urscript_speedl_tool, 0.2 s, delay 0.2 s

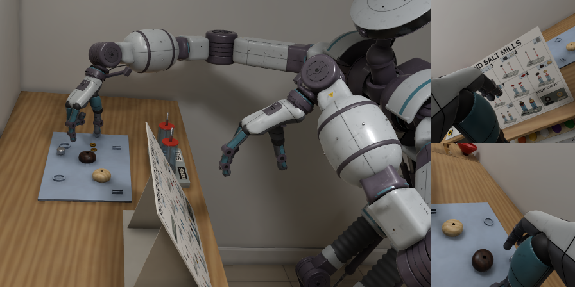R -310 725 1547, 11 99 -8, -61 0 -79, 48, tips 22 11 153, 22 104 155, 8 55 93. L 164 557 1125, 0 100 0, 95 0 31, 119, tips 22 14 152, 30 -130 154, 6 -130 154. Base. Camera 809, 6 42 91, 99 -13 0

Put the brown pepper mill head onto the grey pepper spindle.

speedl(in_tool([0.083, 0.054, 0.054, 0.00, 0.00, 0.00]), a=5) # right
rq_move(155) # right
set_thumb([0.000, 0.000, 0.000]) # right
set_index([0.000, 0.000, 0.000]) # right
set_middle([0.000, 0.000, 0.000]) # right
speedl(in_tool([0.000, 0.000, 0.000, 0.00, 0.00, 0.00]), a=5) # left
rq_move(0) # left
set_thumb([0.000, 0.000, 0.000]) # left
set_index([0.000, 0.000, 0.000]) # left
set_middle([0.000, 0.000, 0.000]) # left
set_base([0.000, 0.000, 0.00])
